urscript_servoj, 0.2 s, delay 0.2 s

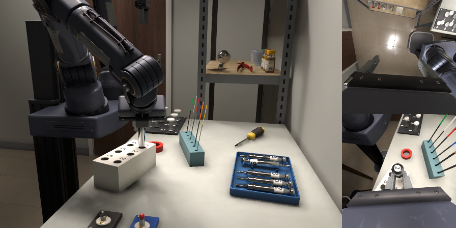R joints 66 35 28 83 -4 90 -140, 334 -421 133, -18 69 -70, 97 24 -1, 18. L joints 65 -22 7 79 -8 105 -62, 150 468 457, 0 0 -100, 0 -100 0, 110. Torso joints 564. Base. Camera 508 -1163 362, -12 96 -25, 99 13 0
servoj([1.1523, 0.6145, 0.4937, 1.4442, -0.0665, 1.5644, -2.4436]) # right
rq_move(212) # right
servoj([1.1393, -0.3757, 0.1152, 1.3778, -0.1415, 1.8345, -1.0834]) # left
rq_move(0) # left
set_torso([0.564])
set_base([0.000, 0.000, 0.0000])

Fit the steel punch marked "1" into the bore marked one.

servoj([1.1524, 0.6727, 0.4773, 1.4479, -0.0903, 1.5079, -2.4586]) # right
rq_move(254) # right
set_base([0.000, 0.000, -0.0003])
